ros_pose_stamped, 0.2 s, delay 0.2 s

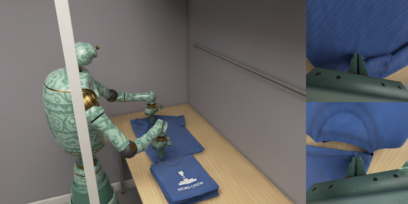R 446 -177 53, -1 0 -100, -88 -47 1, 3. L 537 290 47, 0 -1 -100, -82 -57 0, 2. Base. Camera -16 -1559 1072, 27 87 -41, 95 -31 -4
right_pose: {position: {x: 0.4456, y: -0.1773, z: 0.0532}, orientation: {x: 0.857, y: -0.515, z: -0.003, w: 0.002}}
right_gripper: {position: 0.0031}
left_pose: {position: {x: 0.5368, y: 0.2903, z: 0.0467}, orientation: {x: 0.886, y: -0.464, z: 0.003, w: 0.002}}
left_gripper: {position: 0.0023}
base: {forward: 0.0000, left: 0.0000, turn_left: 0.000}

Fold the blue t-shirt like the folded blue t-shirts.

right_pose: {position: {x: 0.4456, y: -0.1773, z: 0.0533}, orientation: {x: 0.857, y: -0.515, z: -0.003, w: 0.002}}
right_gripper: {position: 0.0003}
left_pose: {position: {x: 0.5393, y: 0.2917, z: 0.0494}, orientation: {x: 0.892, y: -0.452, z: -0.002, w: 0.005}}
left_gripper: {position: 0.0000}
base: {forward: 0.0000, left: -0.0002, turn_left: 0.000}
